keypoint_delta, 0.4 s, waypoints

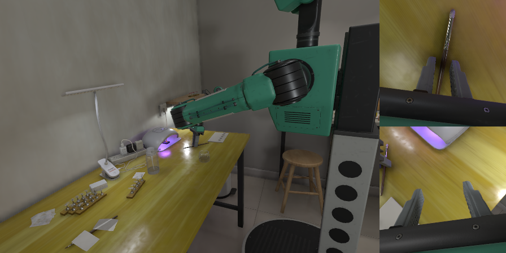R 58 349 1401, -64 71 -31, -43 0 90, 60. L -2 468 1174, -19 98 -8, -35 1 93, 22. Base. Camera 1234, -2 29 96, 100 7 0

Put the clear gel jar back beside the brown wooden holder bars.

R500500500 L500487497500500502499500502 B500500500
